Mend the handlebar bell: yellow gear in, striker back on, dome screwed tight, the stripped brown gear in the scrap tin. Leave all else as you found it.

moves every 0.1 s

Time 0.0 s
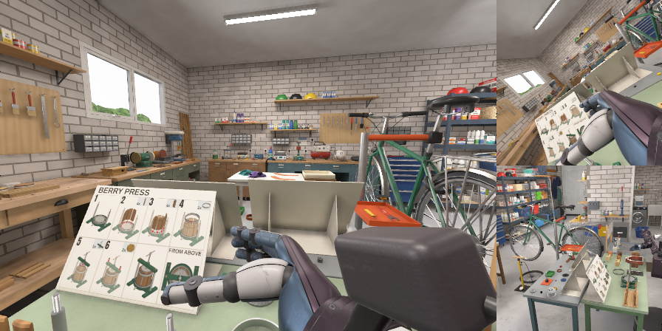C507 R491528294411514543543500590081t513490603i518589604m503590605r489590602l476588586e584514249 E519507

R499500500
E490510
E464536
E432569
E405596
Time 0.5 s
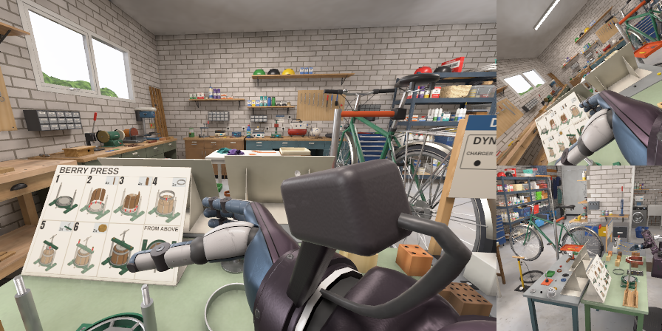C516 R481524292405513528529500596081t513490603i518589604m503590605r489590602l476588586e580510261 E510516

E396605
E408592
E439561
hold
hold
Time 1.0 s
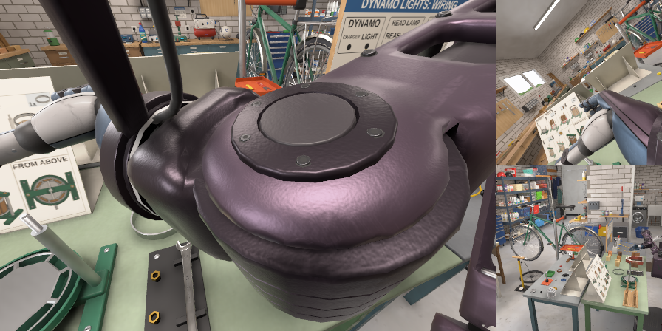C538 R458516283401513492492500600081t513490603i518589604m503590605r489590602l476588586e562502290 E488538

hold
hold
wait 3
R499497500
R499492500e500492500
R499486499e500485500
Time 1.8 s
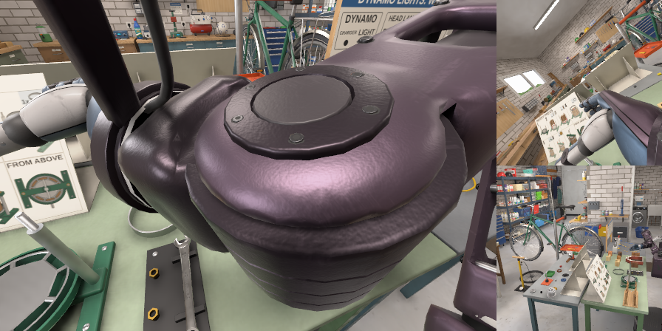C538 R458515283401514491491500600081t513490603i518589604m503590605r489590602l476588586e562502290 E488538

R498480499e499478501
R498476499e500477500
R499471500e502475498
R499471500e502475498
R499473499e501476499
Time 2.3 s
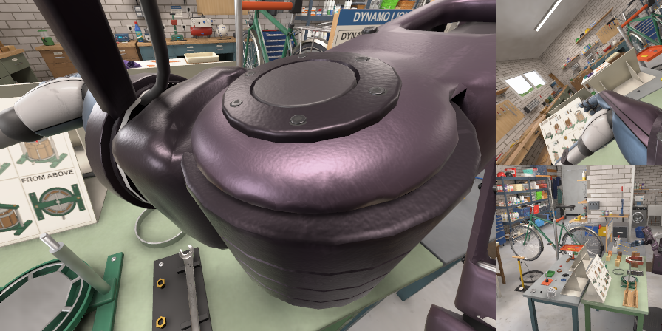C538 R458514283401513491491500600081t513490603i518589604m503590605r489590602l476588586e562501290 E488538

R499476499e500477500
R499478499e500477500
R499478500e500477500
R499476500e500476500
R499475500e500476500
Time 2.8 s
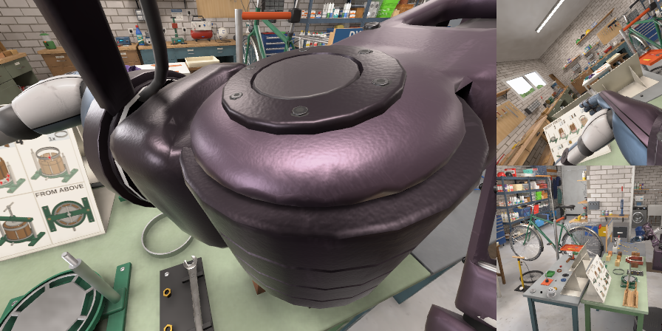C538 R458514283401513491491500600081t513490603i518589604m503590605r489590602l476588586e562501290 E488538

R499477499e500476500
R499477499e500476500
R499477499e500476500
R498475500e500476500
R498476500e500476500
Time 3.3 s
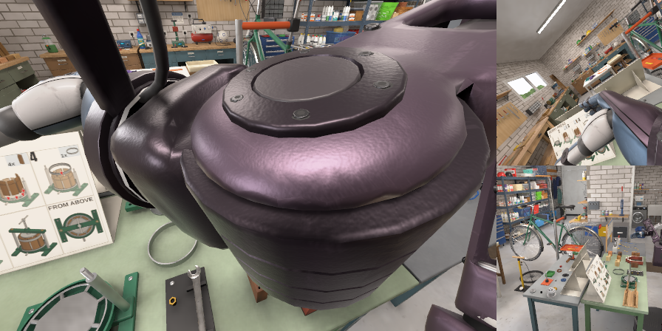C538 R458514282401513491491500600081t513490603i518589604m503590605r489590602l476588586e562501290 E488538

R499477500e500477500
R499478499e500477500
R499477499e500477500
R499477499e500477500
R498479499e499477501
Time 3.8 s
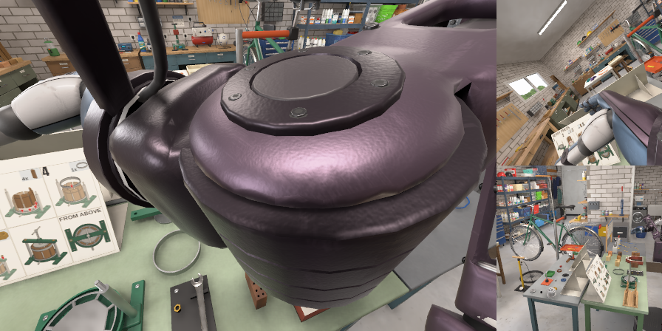C538 R458514282401513491491500600081t513490603i518589604m503590605r489590602l476588586e562501290 E488538

R499485500e498479503
R499491500e498486502
hold
hold
hold
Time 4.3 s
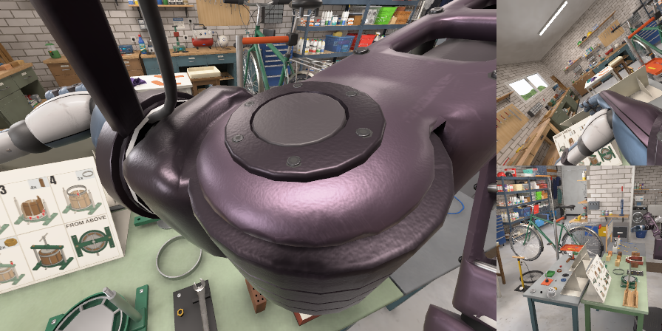C538 R458516283401513491491500600081t513490603i518589604m503590605r489590602l476588586e561502291 E488538

hold
hold
B500498505
B499495516
B499492529
B498488541
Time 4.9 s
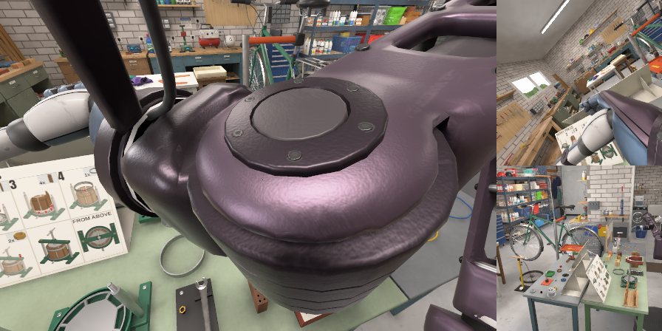C538 R458516283401514491491500600081t513490603i518589604m503590605r489590602l476588586e562502291 E488538

B498485552
B498482562
B498480570
B497477576
B497476581
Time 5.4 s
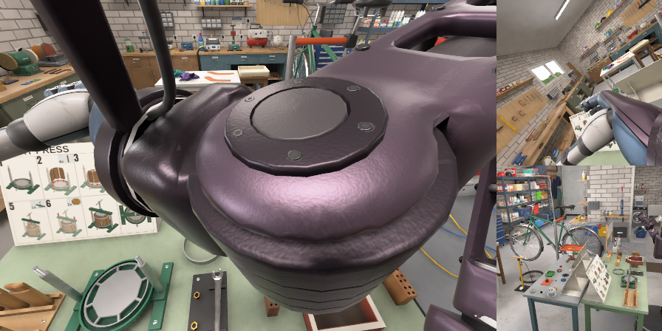C538 R458516283401514491491500600081t513490603i518589604m503590605r489590602l476588586e562502291 E488538

B498476583
B498476582
B497476581
R498500500 B497478575
B498480569
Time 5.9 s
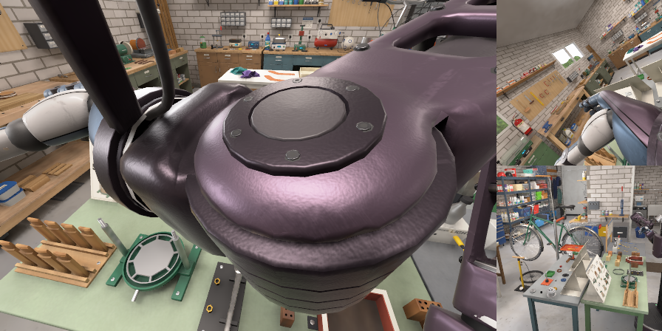C538 R458516283401513491491500600081t513490603i518589604m503590605r489590602l476588586e561502291 E488538

B498482561
B498485550
B498488540
B499492528
B500496515
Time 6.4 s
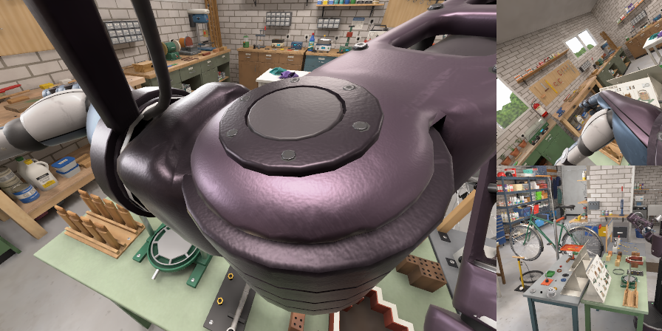C538 R457516282401513491491500600081t513490603i518589604m503590605r489590602l476588586e561502291 E488538

hold
hold
hold
hold
hold
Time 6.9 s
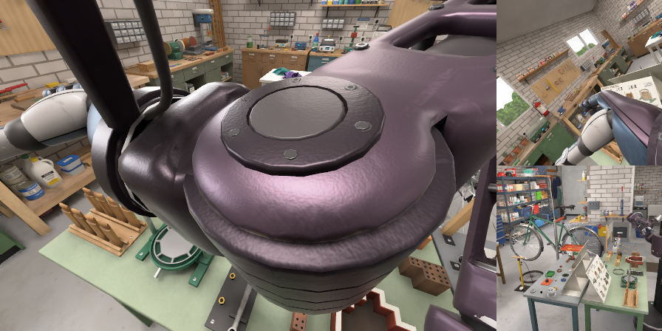C538 R458516282401514491491500600081t513490603i518589604m503590605r489590602l476588586e561502291 E488538

Rr500498500
Ri501500500m501500500r500479500l501492504
Ri502500500r501454487l503466504
Rm502500500r502450465l506447486
Rr502466454l505455465
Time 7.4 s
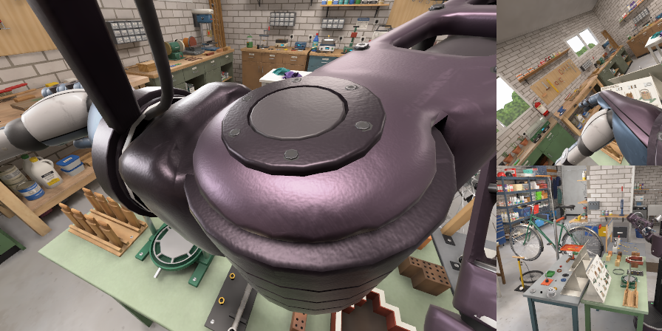C538 R458516282401513491491500600081t513490603i519589604m504590605r490546590l479554590e561502291 E488538

Rr501489468l503478463
Rr501498486l500496477
Rr500500496l500500493
Rl501500498
R499501501498500500500l501500498
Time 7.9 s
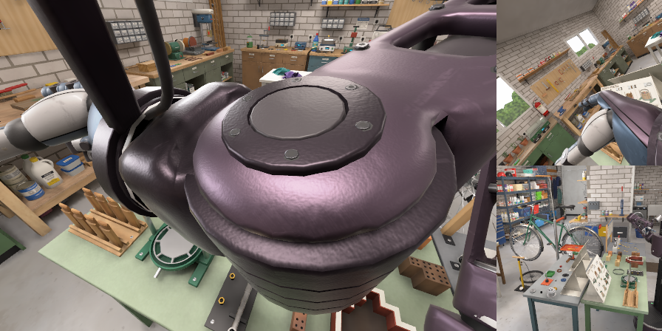C538 R458516282401513491491500600081t513489603i520589604m505590605r492534556l482532552e561502291 E488538

R499504505492500500500
R500508510483500501500e507509506
R502512515474501502500l500501499e510513508
R503515519464501503500e514518510
R505517522456501505500e517523513
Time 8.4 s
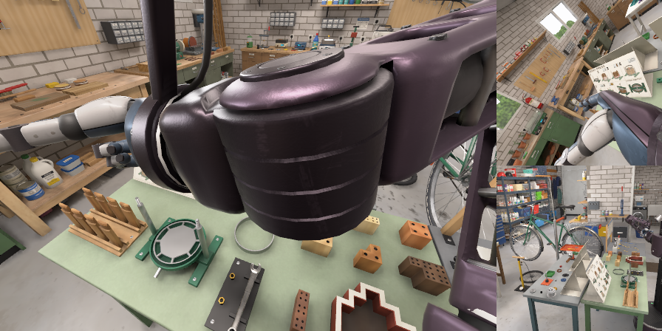C538 R459520289401506488491538592081t513489603i520589604m505590605r492534556l482533550e565506294 E488538

R506517525447502508500e520528513
R508516527439503512500e523533513
R510512531431504517500e525538511
R513506536426506522500e528540508
R518501546421509528500e530543504
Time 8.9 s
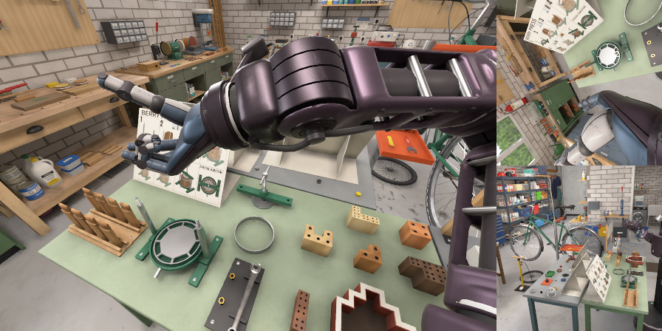C538 R464525304404472507473596512081t513489603i520589604m505590605r492534556l482533550e575522299 E488538

R526498558418513533500e531546500
R537498574416517539500e533546494
R550505589417522543500
R567517602419528548500
R586535607422534551500
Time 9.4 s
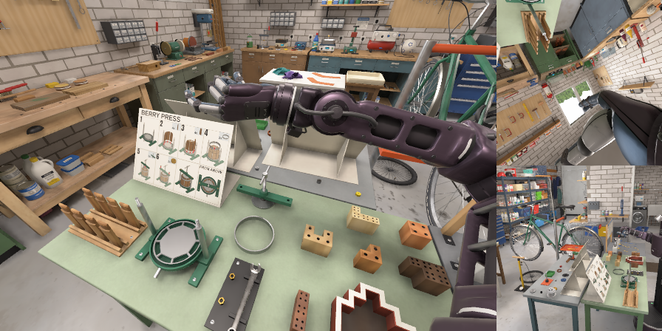C538 R489528347446477581416507446081t513489603i520589604m505590605r492534556l482533550e590544296 E488538

R605555603428539552500
R621574591434544550500
R632589571441548548500
R633595546449550544500
R626594522456550538500
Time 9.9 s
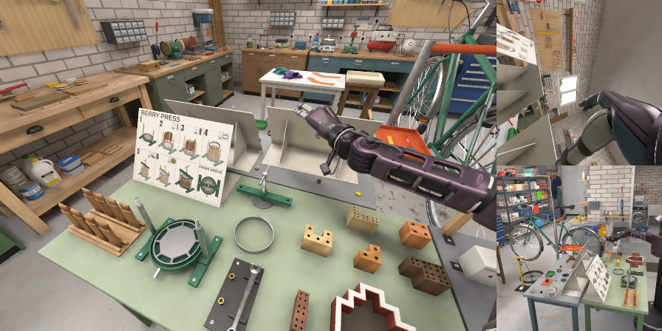C538 R551569382504551586446429545081t513489603i520589604m505590605r492534556l482533550e602557282 E488538

R612586502463547532500
R595575488470542527500
R578563480476537522500
R562550477480532517500
R546538478484525513500
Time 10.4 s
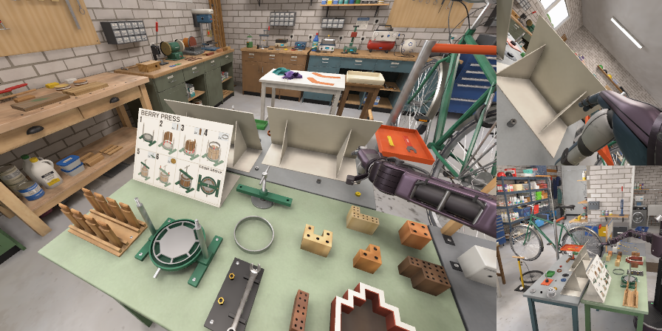C538 R592602374518587546516452586081t513489603i520589604m505590605r492534556l482533550e607560273 E488538

R532527481489519510500
R520517486493512506500
R510509492496507503500
hold
hold
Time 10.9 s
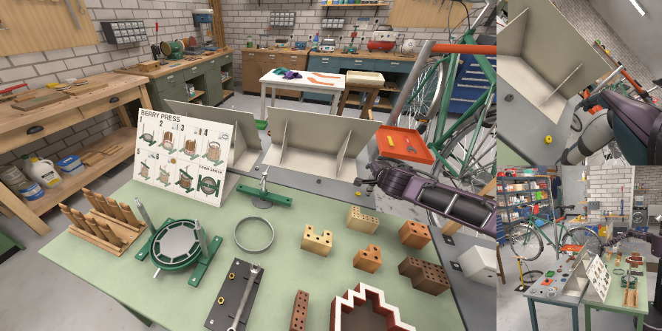C538 R600609369517592535533461586081t513489603i520589604m505590605r492534556l482533550e608560271 E488538

hold
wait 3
R498499500
R497498500
hold
hold
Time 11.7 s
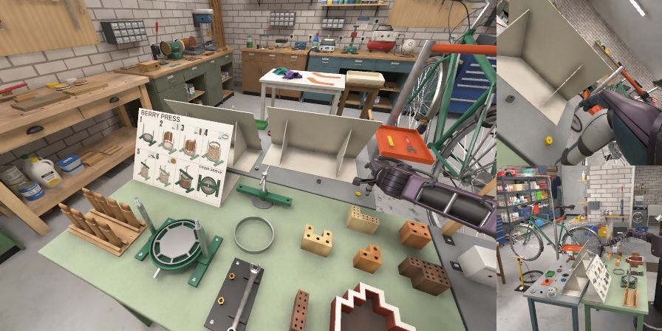C538 R599609369517592535533461586081t513489603i520589604m505590605r492534556l482533550e608560272 E488538

hold
R503509507495503503500t500504501i500495501m500495500
R507518514490505506500t500512501i500485501m500488500
R510524520486507508500t500511501m500488500
R510524521486507508500t500513500i500489500m500488500
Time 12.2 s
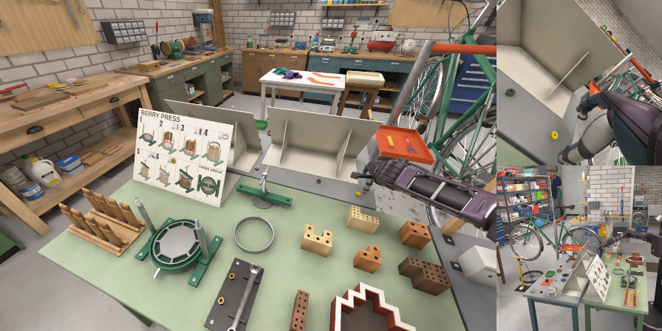C538 R602616374511597522541476588064t513500605i520575605m505578605r492534556l482533550e604561278 E488538

R510524520485508508500t500511500i500489500m500488500
R509525518486507508500t500512500i500488500m500488500
R508525515488506507500t500512500i500490500m500489500
R506526512491505505500t500512499i500497499m500496499r500500499l500500499
R503523507494503503500t500502500i500498500m500496500r500500499l500500499
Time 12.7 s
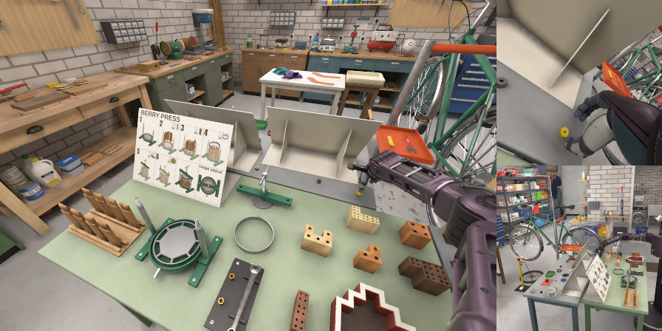C538 R606629381500600501552499586033t513518604i520563605m505564605r492534555l482533550e593566293 E488538

R501519503t500504499i500496499m500496499
R500510500t501518495i499488498m500489497r500500498l500500499
R500504499t500508499i500497500m500497500r500500501l501500500
Rt500496501i500504501m500502501r500500501l500500501
hold
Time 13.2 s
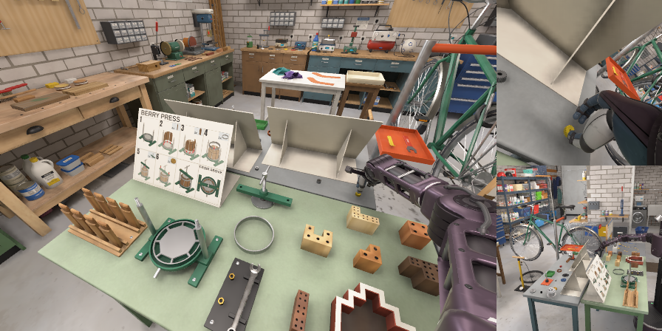C538 R606633382500600500552500585024t513523604i519559605m505559605r492534555l482533550e589569297 E488538

hold
hold
Rm500501500
Rt500499500
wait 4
R499499498
hold
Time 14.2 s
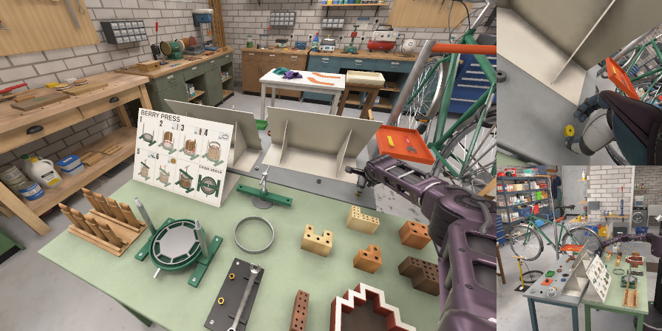C538 R606633381500600500552500585032t513517604i519562605m505562605r492534555l482533550e589569296 E488538

hold
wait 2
R500499498
R501500498
R501502498
R500503499
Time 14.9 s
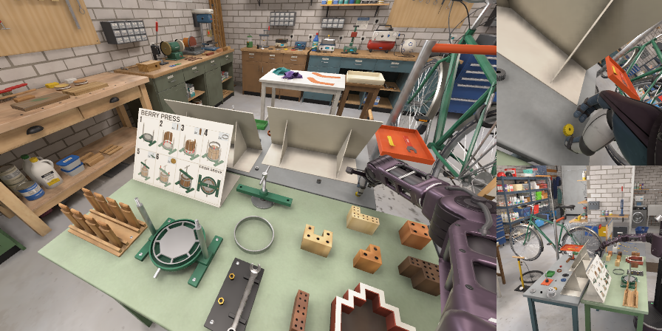C538 R607633381500600500552500585032t513517604i519562605m505562605r492534555l482533550e589569296 E488538

R499504499
R499504499
R499504498
R499504499
R499504499
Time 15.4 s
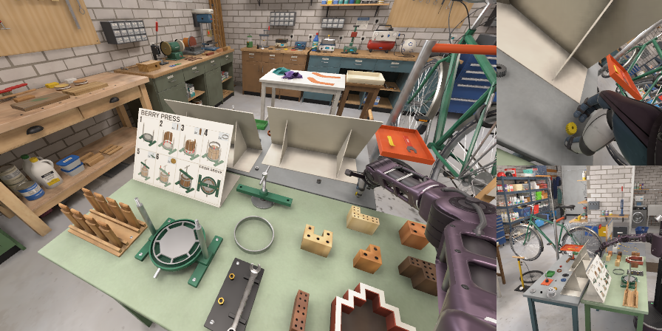C538 R607636381500600500552500585032t513517604i519562605m505562605r492534555l482533550e589571297 E488538

R499505499
R499505498
R499505498
R499504499
R499504499
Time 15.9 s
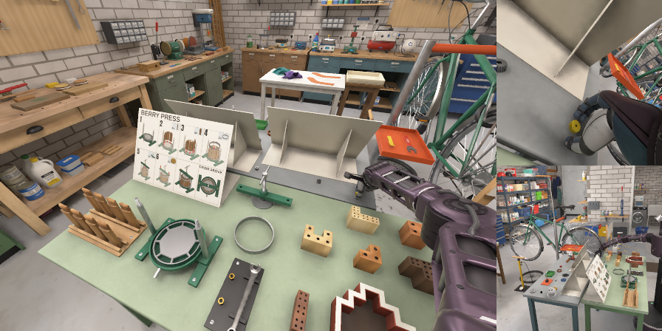C538 R607638381500600500552500585032t513517604i519562605m505562605r492534555l482533550e588572297 E488538

hold
R499499499
Ri501500500
hold
hold
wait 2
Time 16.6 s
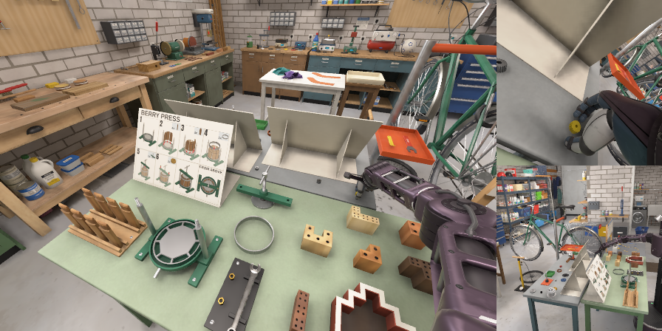C538 R607638381500600500552500585032t513517604i520562605m505562605r492534555l482533550e587572297 E488538

Rt500505500i500495500m500495500
R500498499
Ri500495500
Rt500504500i500495500m500495500
Rt500504500i500495500m500495500
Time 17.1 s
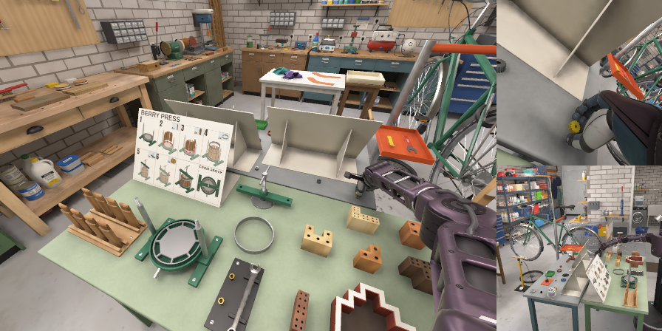C538 R607638381500600500552500585020t513523604i520555605m505555605r492534555l482533550e587572297 E488538

Ri500495500m500495500
Rt500504500i500495500m500495500
Rt500504500i500495500m500495500
Rt500504500i500494500m500495500
Rt500502499i499498499m500499499
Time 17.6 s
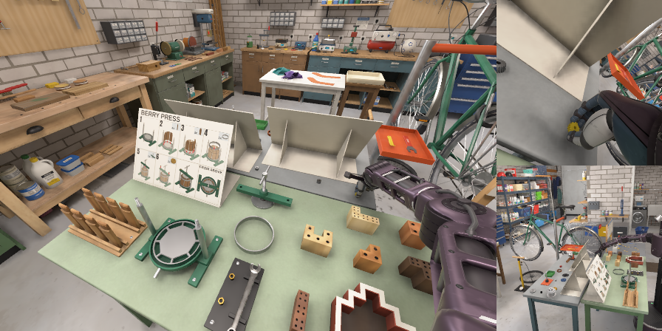C538 R607638381500600500552500585012t513525605i521549606m506550606r492534555l482533550e587572297 E488538

Rt500507497i499497498m500498498r500500499l501500499
Rt501512496i498496498m499496498r500500497l501500498
Rt501513496i499495498m499495498
R499499499t501511497l501500498
Ri499494498r500500498l501500498
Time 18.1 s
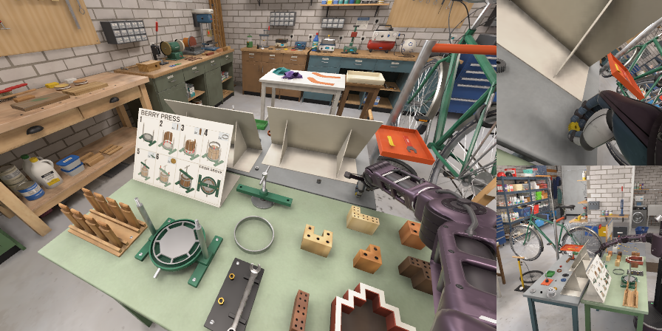C538 R607638381500600500552500585010t513527604i520550605m505550605r492534553l483533548e587572297 E488538

R499494499r500500498
R499485499r500500498l500500498
R496472499502498499500
R489461498503494499500r500500498l500500498
R479456497505489498500
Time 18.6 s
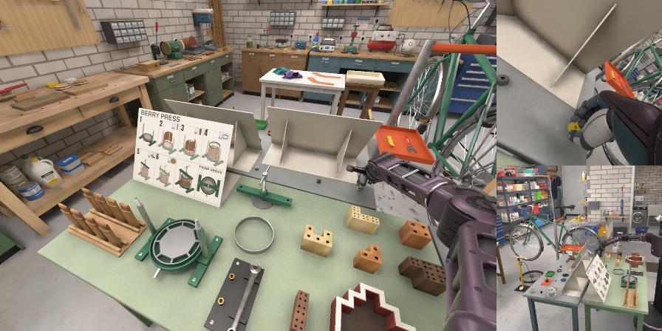C538 R605627381501600502548497588010t513527604i520550605m505550605r492534550l482533545e591568295 E488538

R467456496506486498500
R458459495506485498500r500501498l500501499
R454460495506484498500
R453461493506484498500
R452461491507484498500
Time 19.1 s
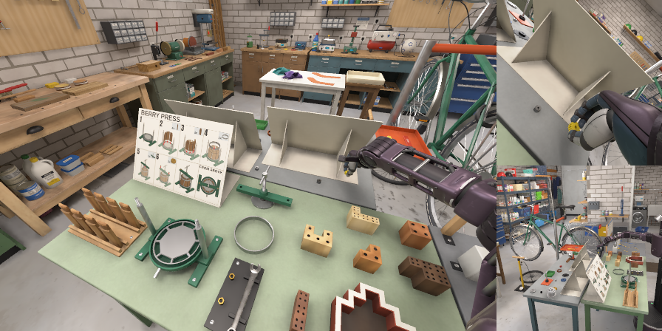C538 R586608380504599513524486596010t513527604i520550605m505550605r492534548l482534544e599561287 E488538

R453464486506484498500
R452465482507483498500r500501499l500501499e508490490
R453468477506483498500e508490490
R454469473506484498500
R455471471506484498500
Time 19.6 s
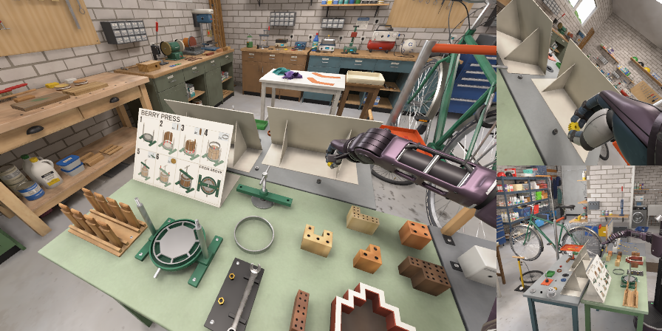C538 R564592371503597525498475597010t513527604i520550605m505550605r492535547l482535543e602557282 E488538

R455472469506484498500
R455473468506484498500
R455473468506484498500
R455473468506484498500
R454473468506484498500
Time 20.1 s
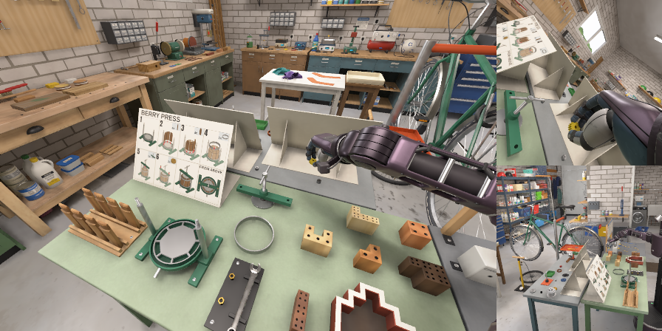C538 R543579357498593536472465590010t513527604i520550605m505550605r492535547l482535543e604555280 E488538

R454473468506484498500
R455473469506484498500e494491508
R459476472505487498500e492489511
R465479475
R475486483501497499500
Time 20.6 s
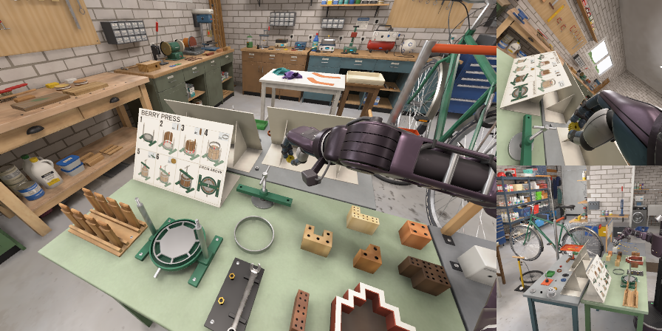C538 R524568344494590543455459580010t513527604i520550605m505550605r492535547l482535543e601551284 E488538

R487492491
hold
hold
hold
hold
Rt500510497r499501500
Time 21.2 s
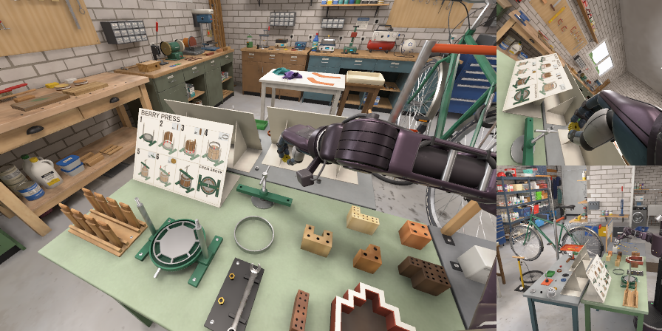C538 R522566343494590543454460579010t513527604i520550605m505550605r492535547l482535543e599550286 E488538

R498500500
hold
hold
hold
R499500499 E507500
E527502
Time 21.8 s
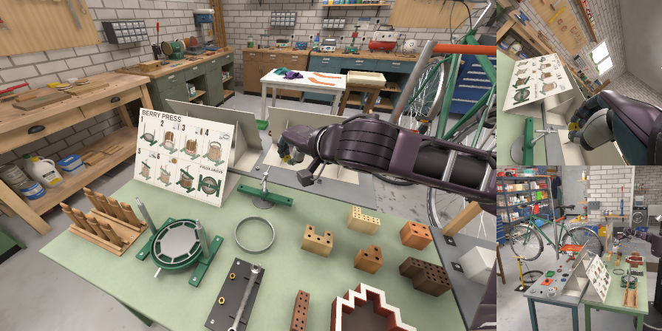C538 R523567342494590543455460580010t512527604i520550605m505550605r491536547l482535543e600550285 E489538

E559506
E594510
E624513
E644515
E653516
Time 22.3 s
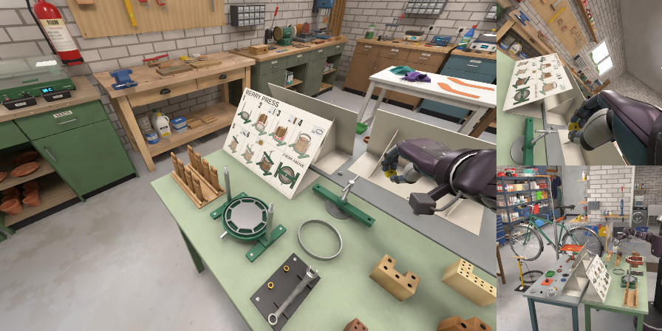C541 R578565314517590539502460591010t512527604i520550605m505550605r491536547l482535543e615549226 E519541

E649516
E632514
E604511
E568507
R499500501
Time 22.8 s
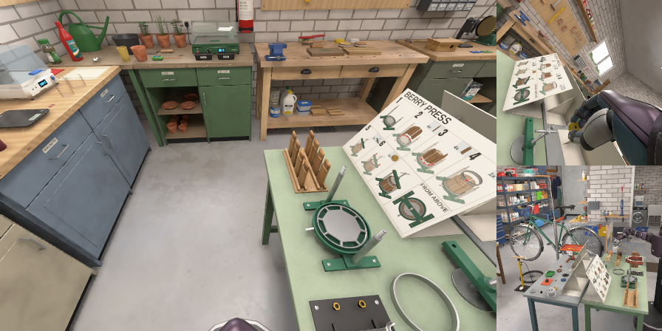C545 R612564256536590523553460575010t512527604i520550605m505550605r491536547l482535543e593547163 E553545

hold
hold
hold
Ri499494498m500494497
hold
hold
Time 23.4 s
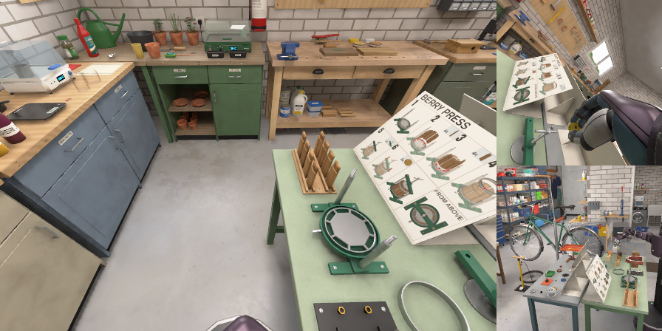C545 R613564253537590522555460573010t512527604i520549605m505550605r491536547l482535543e591547160 E555545

B500501499
B500504498
B500508496
B499511493
B499515490
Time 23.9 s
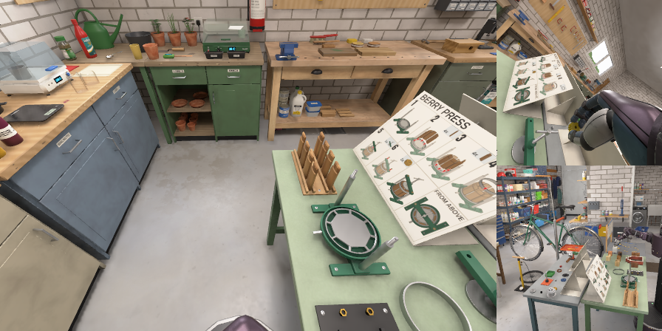C545 R613564253537590522555460573010t512527604i520549605m505550605r491536547l482535543e591547160 E555545

B499519489
B499523487
B498526484
B498529482
B498532480
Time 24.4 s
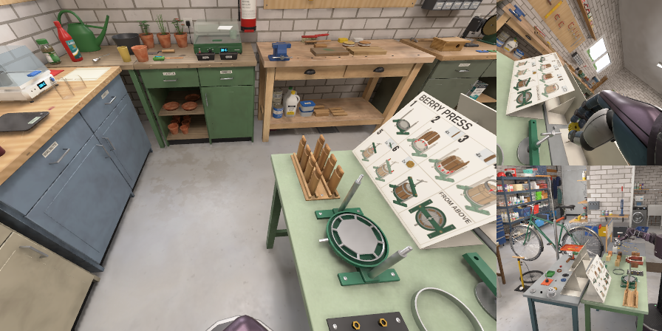C545 R613564253537590522555460573010t512527604i520549605m505550605r491536547l482535543e591547160 E555545

B499536478
B499540476
B498543474
B498546472
B498549470
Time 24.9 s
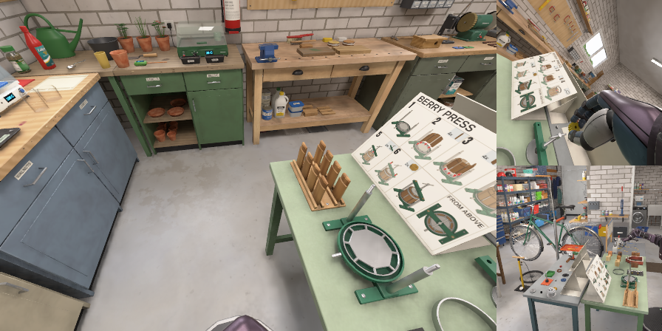C545 R613564253537590522555460573010t512527604i520549605m505550605r491536547l482535543e591547160 E555545

B498553468
B498555466
B498558465
B498560463
B498563462
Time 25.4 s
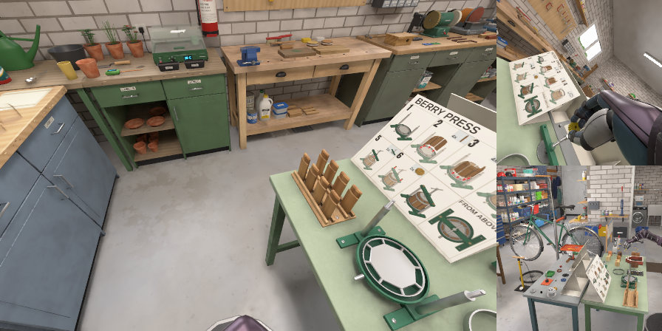C545 R613564253537590522555460573010t512527604i520549605m505550605r491536547l482535543e591547160 E555545

B498564461
B498567459
B498569457
B498572456
B498573456
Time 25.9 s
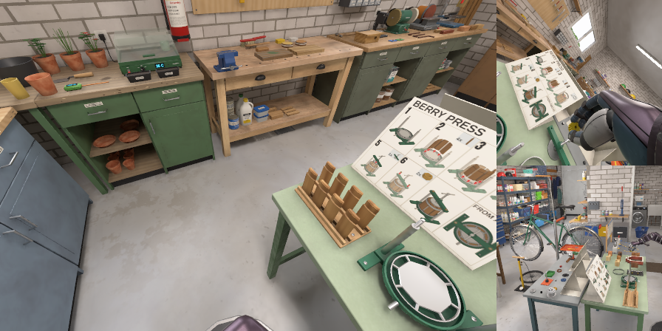C545 R613564253537590522555459573010t512527604i520549605m505550605r491536547l482535543e591547160 E555545

Rt502510498i498493498m500495498 B498574455
B498576454
B498578453
B498579452
Rt501511496 B498579451
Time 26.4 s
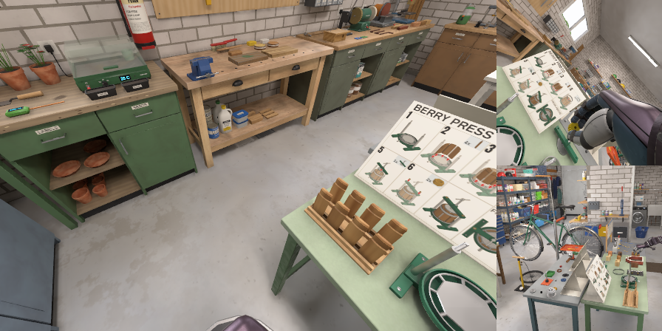C545 R613564253537590522555459573010t513526605i520549605m505549605r491536547l482535543e591547160 E555545

B498579451
B499580451
B499582451
B498582451
B498582450
